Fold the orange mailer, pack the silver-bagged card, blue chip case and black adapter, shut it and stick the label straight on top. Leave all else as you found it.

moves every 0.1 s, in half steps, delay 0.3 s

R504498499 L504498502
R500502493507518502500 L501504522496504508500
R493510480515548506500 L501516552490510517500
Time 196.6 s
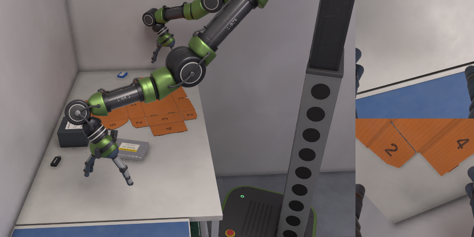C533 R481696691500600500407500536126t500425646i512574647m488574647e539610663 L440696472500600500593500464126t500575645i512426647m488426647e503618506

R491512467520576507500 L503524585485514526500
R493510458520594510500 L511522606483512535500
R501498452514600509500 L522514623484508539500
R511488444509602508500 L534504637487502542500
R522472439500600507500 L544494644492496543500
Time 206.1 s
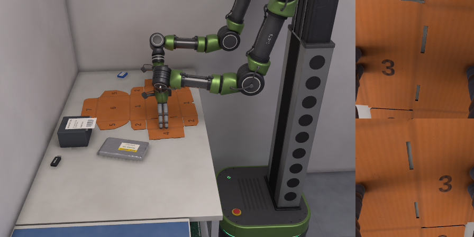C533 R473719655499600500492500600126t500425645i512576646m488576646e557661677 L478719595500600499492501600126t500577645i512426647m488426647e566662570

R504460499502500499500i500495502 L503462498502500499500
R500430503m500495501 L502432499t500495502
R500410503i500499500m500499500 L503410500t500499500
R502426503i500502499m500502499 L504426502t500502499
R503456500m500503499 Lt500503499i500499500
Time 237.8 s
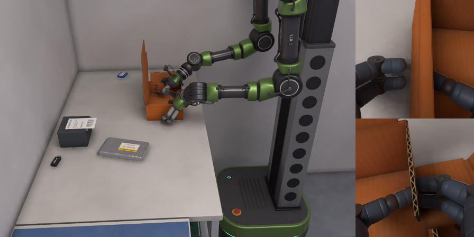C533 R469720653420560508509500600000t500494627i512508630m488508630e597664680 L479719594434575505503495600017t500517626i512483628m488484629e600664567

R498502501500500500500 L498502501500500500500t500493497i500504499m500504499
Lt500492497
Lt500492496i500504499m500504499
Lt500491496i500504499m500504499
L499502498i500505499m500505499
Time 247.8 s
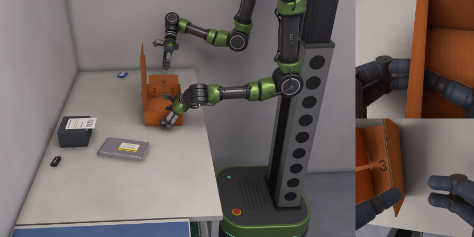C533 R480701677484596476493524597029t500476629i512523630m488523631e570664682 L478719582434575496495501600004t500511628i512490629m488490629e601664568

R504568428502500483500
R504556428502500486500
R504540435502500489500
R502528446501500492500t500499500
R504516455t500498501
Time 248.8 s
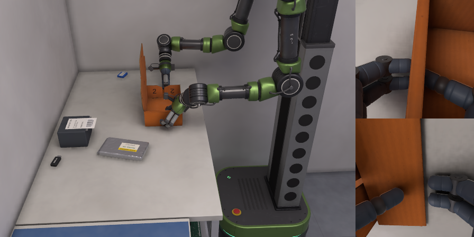C533 R480722660501597475496525597027t500479628i512523630m488522630e564663681 L478719582434575495495502600004t500511628i512490629m488490629e601664568

R501470494426516515500t500497502
R502464493422520518500t500499500i500499500m500499500
R503460488427522522500t500505498i500496498m500496499 L503514500
R504456482439518525500t500506497
R505454469459510528500
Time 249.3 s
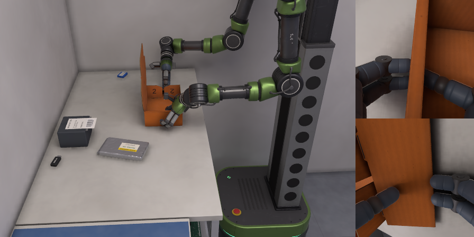C533 R480718658495584445500555584036t500473631i512526632m488526631e564663682 L478719582434575495495502600004t500511628i512489629m488489629e601664568

R508456457478502531500
R510462443501494532500
R508466437520488530500
R498472434536484525500t500499500i500499500m500499500
R490480433547484523500t500496501i500501501m500502501
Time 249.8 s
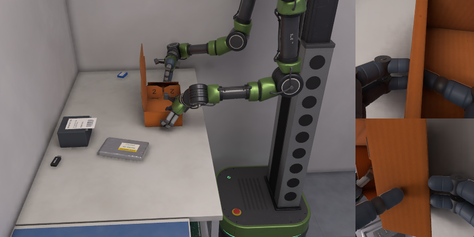C533 R480709653477560423494578563028t500479628i512523629m488524630e569664683 L478719581434575496495501600004t500510628i512489629m488489630e601664568

R488492440549492519500t500495502i500502501m500503501
R493502450545504517500
R499512468540512517500
R501516482536516518500t500501500m500499500
R504516495535516521500t500505498i500497499m500497499
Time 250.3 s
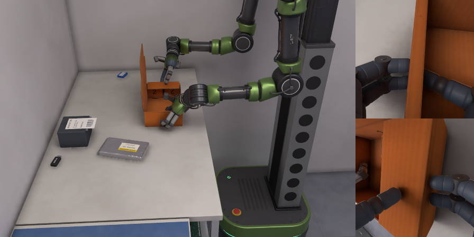C533 R479706641473574439477556579033t500475629i512525630m488524631e575665679 L478719581434575496495501600004t500510628i512489629m488489630e601664568

R503514500536518525500
R504514505534520529500m500497499
R505514506534522532500i500497500m500497500
R506514511532524533500i500497500
R504514512531524535500t500502500m500498500
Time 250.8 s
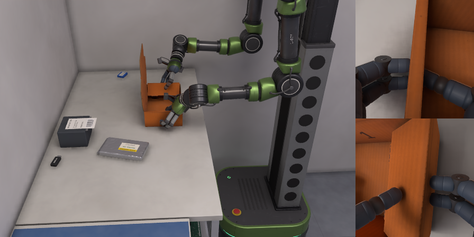C533 R479709639457582463480531593029t500478628i512524630m488523630e584665678 L478719582434575496495501600004t500510628i512489629m488489630e601664568

R497524512523516531500
R487536510511508524500
R479548505
R478558504502502506500
R482554503506504501500t500504499
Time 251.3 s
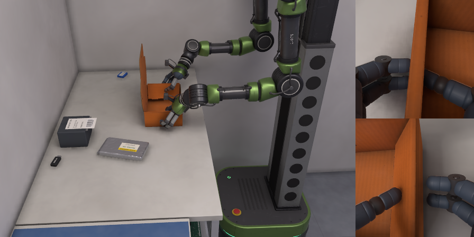C533 R479712641436575487489509599026t500478628i512521630m488521630e597664680 L478719582434575496495501600004t500510628i512489629m488489630e601664568

R489544506507506500500i500499499m500499499
R495528504506506501500t500506498i500498499m500498499
Rt500506498i500497499m500497499
Rt500507498m500497499
Ri500497499m500497499
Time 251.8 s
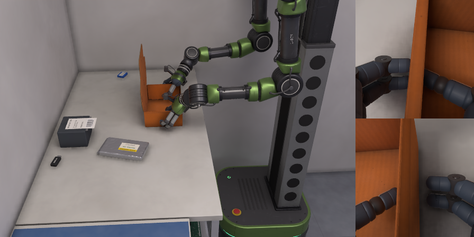C533 R476719642433573490491506599025t500478628i512521629m488520629e595664680 L478719582435576496495501600004t500510628i512489629m488489630e600664568

Rt500508497i500497499m500497499
Rt500508497i500497499m500497499
Rt500509497i500497500m500497500
Ri500497500m500497500
Rt500510496i500497499m500497499
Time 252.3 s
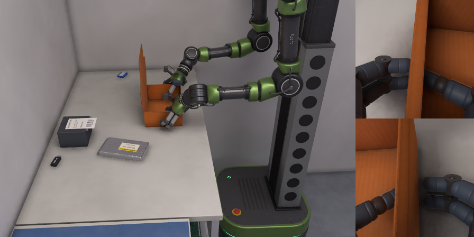C533 R476719642433574490491506599019t500480628i512517628m488516628e595664680 L478719582435576496495501600004t500510628i512489629m488489630e600664568

Rt500510495i500496499m500496499
Rt500511495i500496499m500496499
Rt500511494m500496499
R497518502t500512494i500497499m500497499
Rt500512494i500497499m500497499
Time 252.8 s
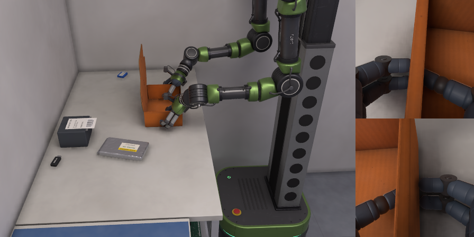C533 R476719641434574489491506599012t500483628i512512627m488511627e594664680 L478719582435576496495501600004t500510628i512489629m488489630e600664568

R498510501505506506500t500513494i500497499m500496499
R499496498506508505500t500513493i500497499
R499490496508510504500m500496498
R498490494509512506500t500513492i500496498
R497492492509514506500t500515491i500494497m500493496
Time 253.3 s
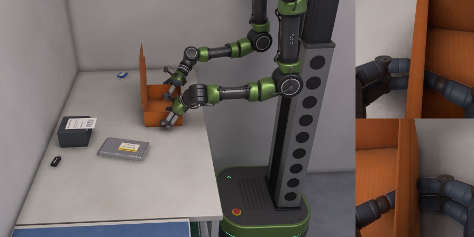C533 R476719641434574490491505599008t500484628i512510627m488510628e594664680 L478719582435576496495501600004t500510628i512489629m488489630e600664568

R495496494511514504500i500493497
R495504494t500515491m500492496
R495514494i500492497m500491496
R497520492
R497524492508512504500i500491496m500490495
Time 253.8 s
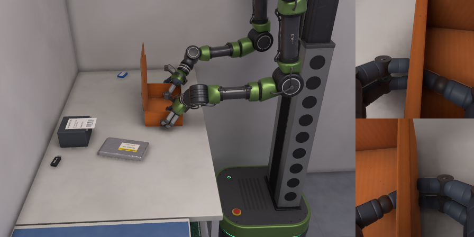C533 R476717641433574494494502600005t500488628i512510627m488510628e596664681 L478719582433574497496501600004t500510628i512489629m488489630e601664568

R497520492t500514491
R497518492i500492497m500491496
hold
hold
Rm500492496
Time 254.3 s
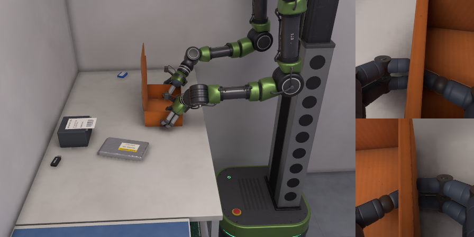C533 R476718641433574495495502600004t500488628i512509628m488509628e595664681 L478719581433574496495501600004t500510628i512488630m488488630e601664568

R496512495506508505500t500507496i500496498m500496498
R498504497505506504500t500499500i500499500m500499500
R496496495506508505500t500498500i500501500m500501500
R496490495509512506500t500497500i500503500m500503500
R498490494509512506500i500503500m500503500
R499496496508510504500t500501500i500501501m500500501
Rt500505498i500497500m500496500
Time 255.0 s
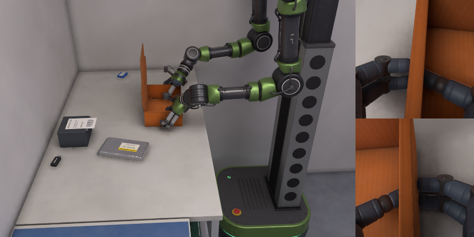C533 R476718641433574495494502600007t500486629i512510629m488510629e595664681 L478719581434575496495501600004t500510628i512488630m488488630e601664568

R499500498504504502500t500509496i500494499m500493498
Rt500509495i500493497m500492496
R499502498i500493497
R499508498i500493497m500492496
R499514498t500506497
